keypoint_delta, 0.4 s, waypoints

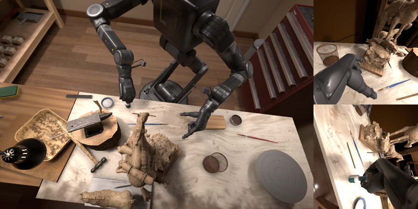R -116 706 398, -29 95 -14, 44 0 -90, 4, tips 16 33 124, 16 59 125, 6 45 63, -10 43 56, -22 42 51. L 170 683 254, -72 69 -1, -1 1 100, 72, tips 15 12 123, 15 -105 124, 6 -44 74, -10 -40 66, -22 -39 60. Camera 785, 5 88 47, 100 -6 0

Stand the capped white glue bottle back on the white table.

R500500500498501504502501496t500499500i500501500m500500500r500500500l500500500 L501501500498498474498498526t500483499i499520495m500500499r500500500l500500500
